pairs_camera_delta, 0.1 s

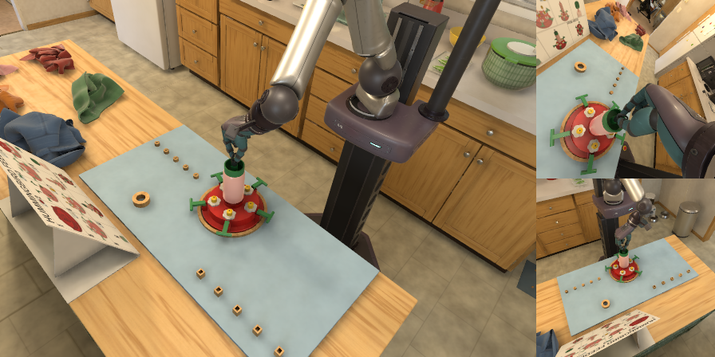R -84 -59 922, -9 70 71, -69 -56 46, 0, tips 15 37 124, 16 56 125, 6 44 75, -10 40 66, -21 39 60. Base. Camera 843, 9 -70 -71

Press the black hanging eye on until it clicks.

position x=+0 y=+3 z=+3 grip=+1 thumb thumb_x=+0 thumb_y=+0 thumb_z=+0 index index_x=+0 index_y=+0 index_z=+0 middle middle_x=+0 middle_y=+0 middle_z=+0 ring ring_x=+0 ring_y=+1 ring_z=+0 little little_x=-1 little_y=+0 little_z=+0
